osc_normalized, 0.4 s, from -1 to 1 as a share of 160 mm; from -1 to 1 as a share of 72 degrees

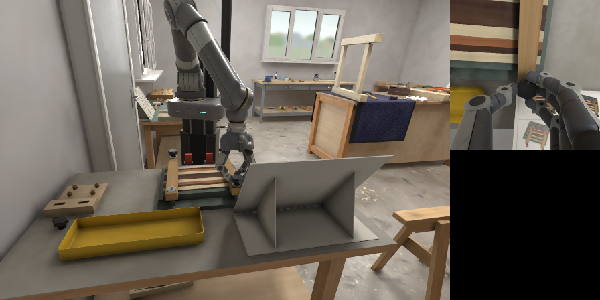R 516 314 955, -2 3 -100, -37 93 4, 32, tips 0 -25 175, 30 11 174, 0 30 179, -30 12 174. Base. Camera 1248 400 1353, -91 -16 -37, -19 98 3

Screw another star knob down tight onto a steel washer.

[-0.001, 0.001, 0.001, -0.006, 0.000, -0.226, 0.77, 0.000, -0.018, 0.015, 0.000, 0.000, 0.000, 0.000, 0.000, 0.000, 0.000, 0.006, 0.001, 0.000, 0.000, 0.000]
